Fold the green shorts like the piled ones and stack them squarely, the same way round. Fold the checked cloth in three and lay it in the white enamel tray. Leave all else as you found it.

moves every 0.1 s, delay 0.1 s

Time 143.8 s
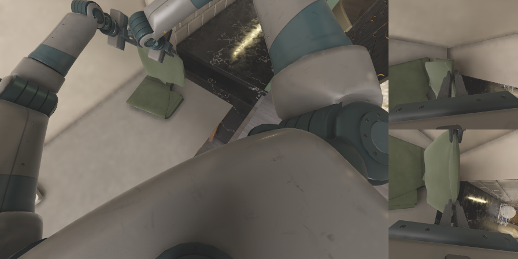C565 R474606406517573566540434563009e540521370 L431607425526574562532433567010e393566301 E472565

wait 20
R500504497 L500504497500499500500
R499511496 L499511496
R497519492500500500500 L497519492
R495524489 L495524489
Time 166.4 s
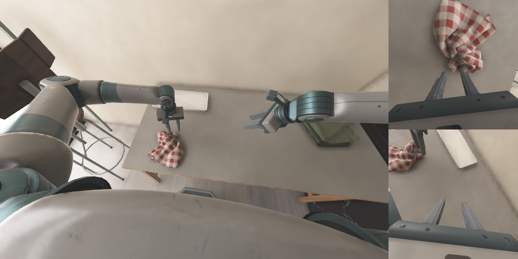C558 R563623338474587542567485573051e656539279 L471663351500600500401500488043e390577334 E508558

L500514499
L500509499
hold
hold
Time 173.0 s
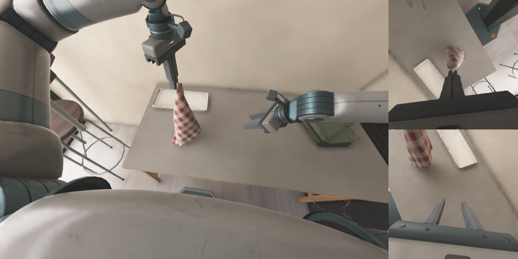C558 R563622337474587542567485573051e655538279 L483580350505600502448505415002e397533341 E508558

L517450501501485497500
L517451501501485497500
L517452502501485497500
L516456501501487497500
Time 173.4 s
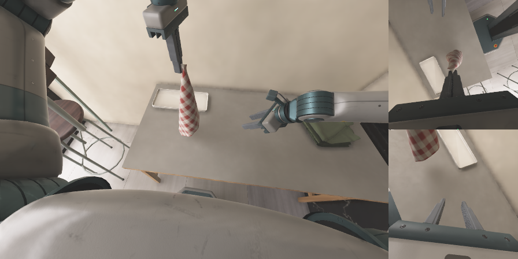C558 R563622337474587542567485573051e655538279 L489564351508600504464507407002e402523342 E508558

L513462501500489497500e513474497
L510471501501492498500e509477496
L507479500501494498500e506480495
L504488499501496499500e503487496
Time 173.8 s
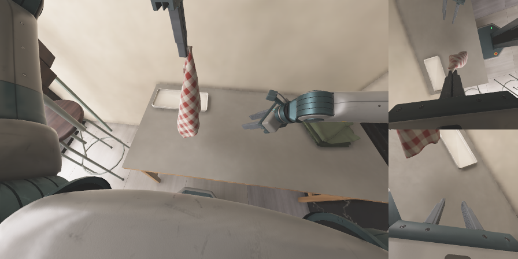C558 R563623337474587542567485573051e655538279 L493552352510599506476508403002e407514341 E508558

L501493499
R499499499
hold
hold
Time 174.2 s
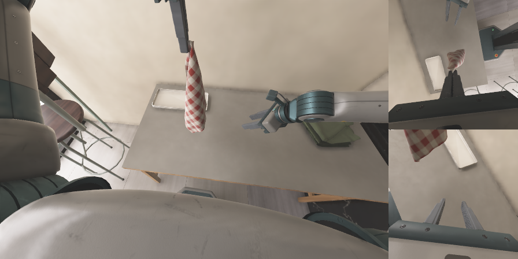C558 R563622337474587542567485573051e655538279 L494550352510599507478509403002e407510340 E508558

L499500499
hold
hold
hold
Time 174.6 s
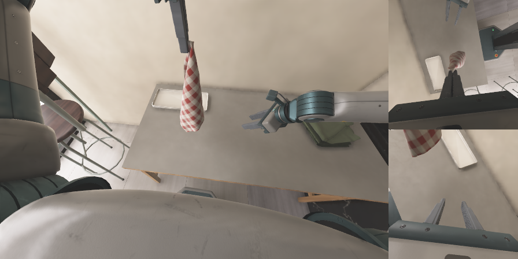C558 R563622337474587542567485573051e655538279 L494550352510599507478509403002e407510340 E508558

hold
hold
hold
hold
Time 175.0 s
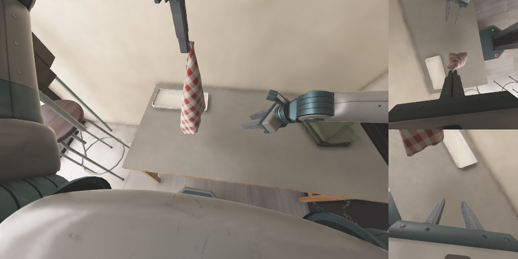C558 R563623337474587542567485573051e655538279 L494550352510599507478509403002e407510340 E508558

hold
hold
hold
hold
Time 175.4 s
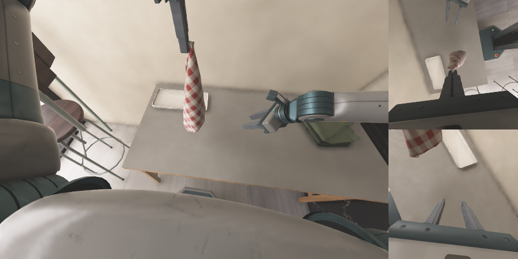C558 R563623337474587542567485573051e655538279 L494550352510599507478509403002e407510340 E508558

hold
hold
hold
hold
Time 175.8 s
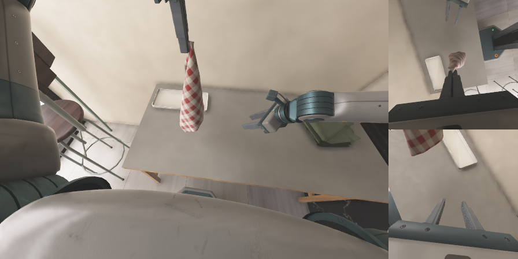C558 R563622337474587542567485573051e655538279 L494550352510599507478509403002e407510340 E508558

hold
hold
hold
hold
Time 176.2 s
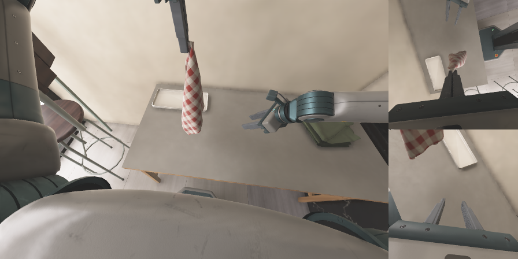C558 R563622337474587542567485573051e655538279 L494550352510599507478509403002e407510340 E508558

hold
hold
hold
hold
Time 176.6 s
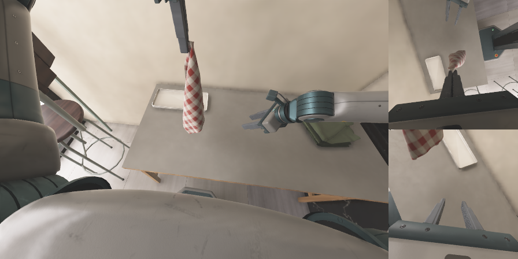C558 R563622337474587542567485573051e655538279 L494550352510599507478509403002e407510340 E508558

hold
hold
hold
hold
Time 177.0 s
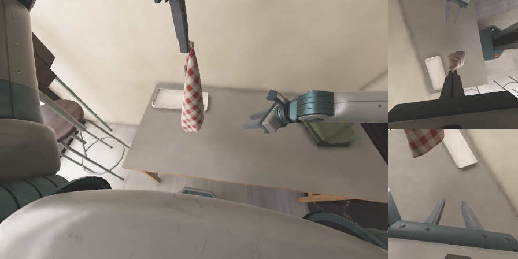C558 R563622337474587542567485573051e655538279 L494550352510599507478509403002e407510340 E508558

hold
hold
hold
hold
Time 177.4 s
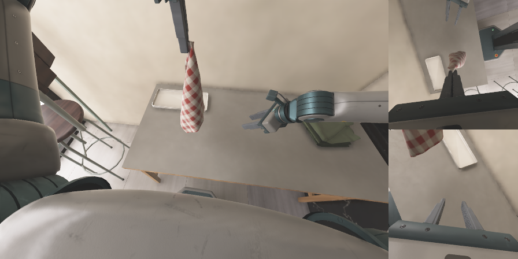C558 R563622337474587542567485573051e655538279 L494550352510599507478509403002e407510340 E508558

hold
hold
hold
hold
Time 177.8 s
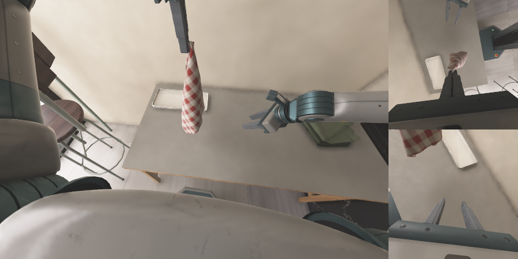C558 R563622337474587542567485573051e655538279 L494550352510599507478509403002e407510340 E508558

hold
hold
hold
hold
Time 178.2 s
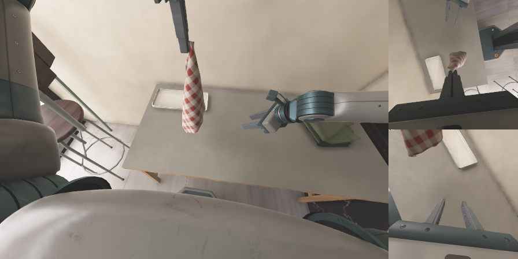C558 R563622337474587542567485573051e655538279 L494550352510599507478509403002e407510340 E508558

hold
hold
hold
hold
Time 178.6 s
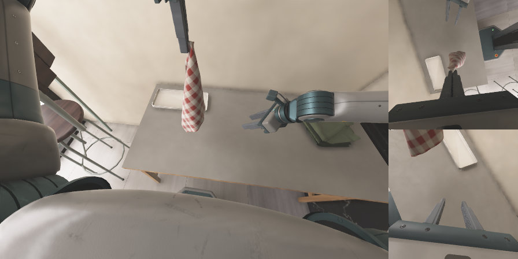C558 R563622337474587542567485573051e655538279 L494550352510599507478509403002e407510340 E508558

hold
hold
hold
hold
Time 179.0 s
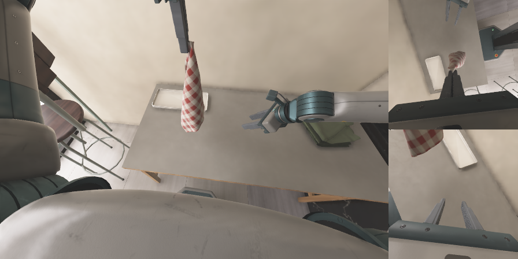C558 R563622337474587542567485573051e655538279 L494550352510599507478509403002e407510340 E508558

hold
hold
hold
hold
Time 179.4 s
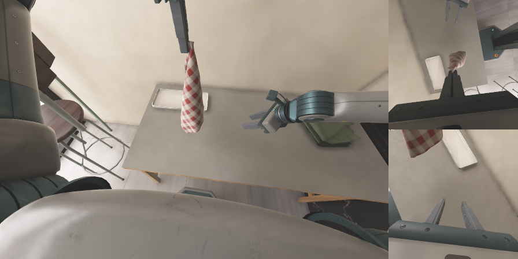C558 R563622337474587542567485573051e655538279 L494550352510599507478509403002e407510340 E508558

hold
hold
hold
hold
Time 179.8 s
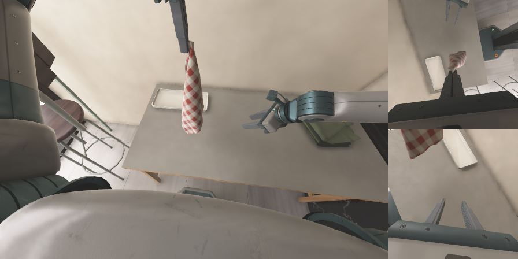C558 R563622337474587542567485573051e655538279 L494550352510599507478509403002e407510340 E508558

hold
hold
hold
hold
hold
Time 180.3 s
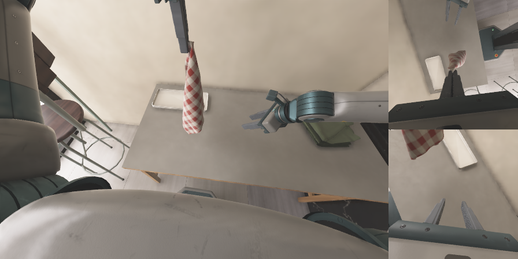C558 R563622337474587542567485573051e655538279 L494550352510599507478509403002e407510340 E508558

hold
hold
hold
hold
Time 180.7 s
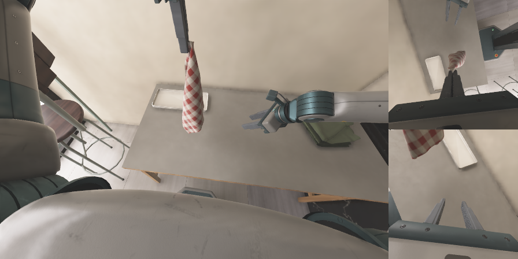C558 R563622337474587542567485573051e655538279 L494550352510599507478509403002e407510340 E508558

hold
hold
hold
R498499498499501501500
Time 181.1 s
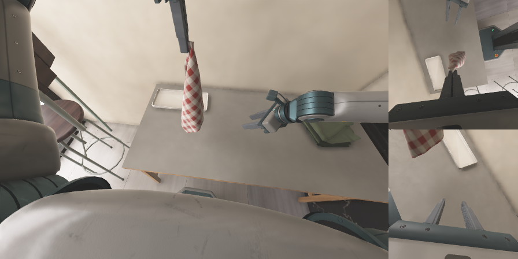C558 R563622337474587542567485573051e655538279 L494550352510599507478509403002e407510340 E508558

R497500497498501502500
R495501495497502503500
R493501494496503504500
R491501493494504505500
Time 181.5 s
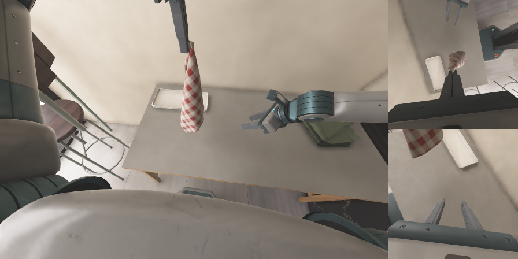C558 R562623337473587541568488572051e655538279 L494550352510599507478509403002e407510340 E508558

R489501492493504507500
R487502490492505508500
R485501489490506510500
R482500488489507511500e500507502
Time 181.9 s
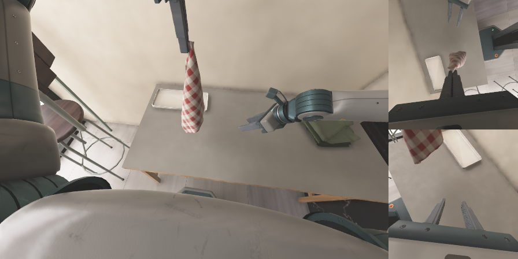C558 R559624334468588535573499569051e655539279 L494550352510599507478509403002e407510340 E508558

R480499487488508513500e501509500
R478497487487509514500e500509501
R477495487485510515500e500509501
R475492488484511517500
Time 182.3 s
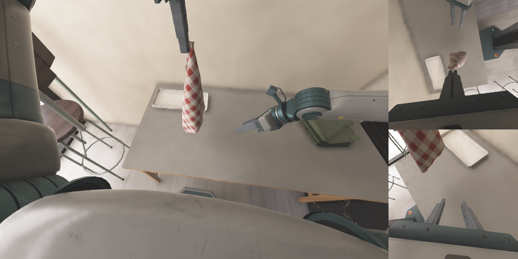C558 R552624330458587526577520560051e655541280 L494550352510599507478509403002e407510340 E508558

R473490489482513518500
R472487490481514519500
R471483492480515520500
R470480495480516521500
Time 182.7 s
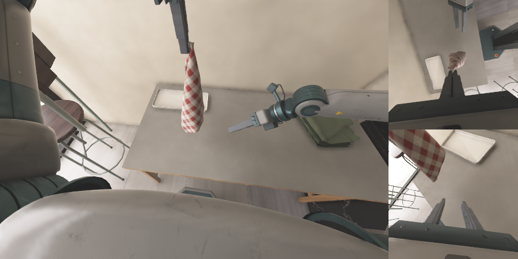C558 R544621327444581516578547541051e655544280 L494551352510599507478509403002e407510340 E508558

R469476498479517522500
R470472502478518523500
R471468506476519524500
R474465511475520524500
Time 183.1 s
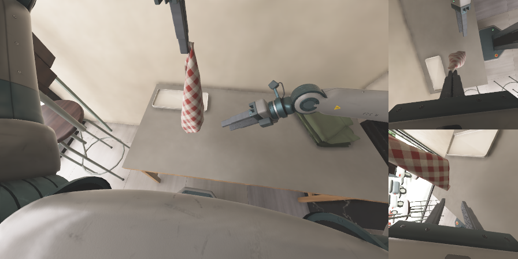C558 R534613326427568510569572511051e655548280 L494551352510599507478509403002e407510340 E508558

R476462516474521525500
R480461521473522526500
R484459527473523527500e500517498
R489458533472524527500e500516498
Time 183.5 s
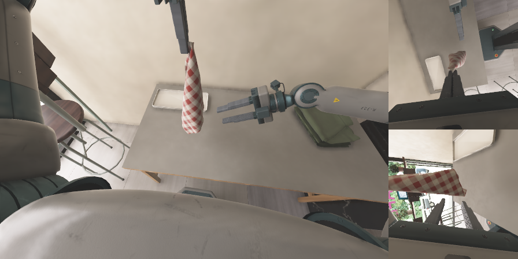C558 R526601332413548512544586472051e655552280 L494551352510599507478509403002e407510340 E508558

R495459539471525527500e499515499
R500461543470525527500e500517498
R507464547469526528500e499517498
R513467551468526528500e499517498
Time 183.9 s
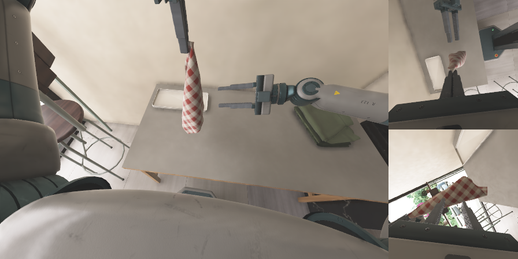C558 R525587345407527525505577437051e655556279 L494550352510599507478509403002e407510340 E508558

R520473554468527528500e499516498
R525479555467527527500
R531486556467527527500
R535493554466527527500
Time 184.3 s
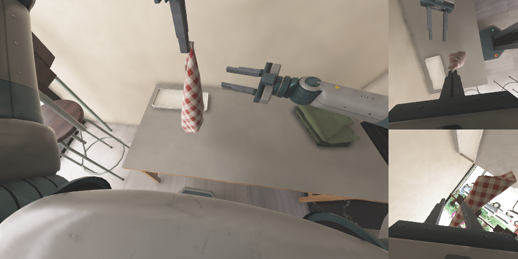C558 R531578363412511546463543418051e655560278 L494550352510599507478509403002e407510340 E508558

R539501552466527527500
R542509549465526526500e498516498
R544517544464525526500e498515498
R545525539463525526500e498517497
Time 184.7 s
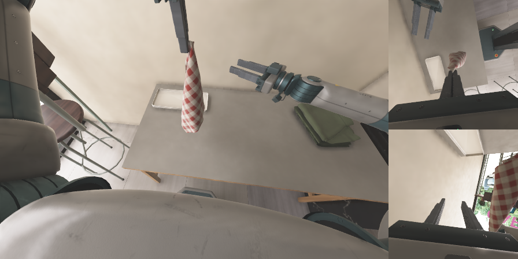C558 R544579381426509566433496426051e655564277 L494550352510599507478509403002e407510340 E508558

R545533533462525526500e498517497
R543538526463524525500e498514498
R540541518463522524500e498513498
R536543511463521523500e498512498
